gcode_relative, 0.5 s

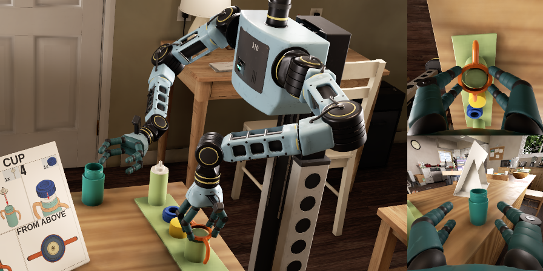R 506 20 94, 73 68 -11, 68 -73 0, 75, tips 19 -45 131, 19 46 131, -19 46 131, -19 -46 131. L 386 387 87, 0 0 -100, 100 1 0, 44, tips 19 30 130, 19 -30 131, -19 -31 131, -19 31 131. Base. Camera 948 1588 965, -37 -83 -43, -93 36 12

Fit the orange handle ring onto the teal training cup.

T1 G91 G1 X0.0 Y0.0 Z0.0 A0.0 B0.0 C0.0 S75.1
T2 G91 G1 X57.0 Y-43.8 Z46.1 A0.2 B-3.5 C-12.1 S29.1
